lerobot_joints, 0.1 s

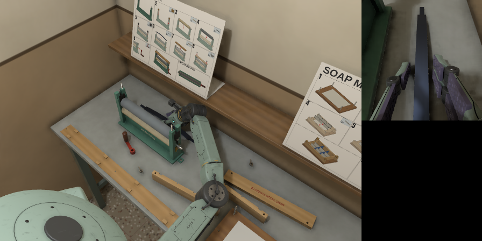R joints -12 80 -73 60 -80 63 -41, 676 599 831, -19 68 -71, 96 27 0, 38. Torso joints 594. Base. Camera 229 -256 1911, 34 56 -75, 84 -54 -2
{"j1.pos": -12.4, "j2.pos": 79.6, "j3.pos": -72.9, "j4.pos": 60.3, "j5.pos": -80.1, "j6.pos": 63.3, "j7.pos": -40.6, "grip.pos": 31, "t1.pos": 594.4, "forward.pos": 0.0, "left.pos": 0.0, "turn_left.pos": 0.0}

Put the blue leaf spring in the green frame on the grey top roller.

{"j1.pos": -12.4, "j2.pos": 79.6, "j3.pos": -72.9, "j4.pos": 60.3, "j5.pos": -80.0, "j6.pos": 63.3, "j7.pos": -40.6, "grip.pos": 0, "t1.pos": 594.4, "forward.pos": 0.0, "left.pos": 0.1, "turn_left.pos": 0.0}
